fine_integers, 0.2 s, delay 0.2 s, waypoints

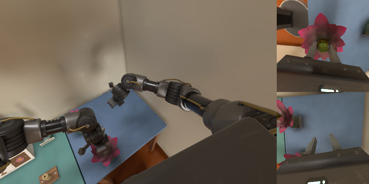R 605 -77 966, 38 18 -91, 42 -91 0, 44. L 390 65 900, 0 0 -100, 100 9 0, 39. Base. Head -24 50. Camera 121 -31 1636, 59 -26 -77, -41 -91 0
60498,-7652,96594,-29073,-6481,-6479,4392,38982,6483,89978,-21140,-23203,-29,3911,0,0,0,-4199,8735

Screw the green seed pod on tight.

60480,-7654,96627,-29011,-6598,-6471,4392,38932,6417,89954,-21200,-23143,-28,11,0,0,-3,-4086,8857
